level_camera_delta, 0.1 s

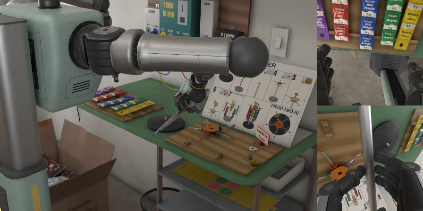R 108 541 1347, -16 80 58, -70 -51 50, 13, tips 0 -16 144, 23 14 146, 0 14 146, -23 14 146. L -234 519 1660, 0 100 0, 72 0 -70, 126, tips 0 76 145, 23 -74 147, 0 -74 147, -23 -74 147. Base. Camera 682, 0 37 93, 100 0 0

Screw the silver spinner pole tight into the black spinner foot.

R492493513507522522487t500507498i500495499m500495499r500495499 L500500500 B500500500
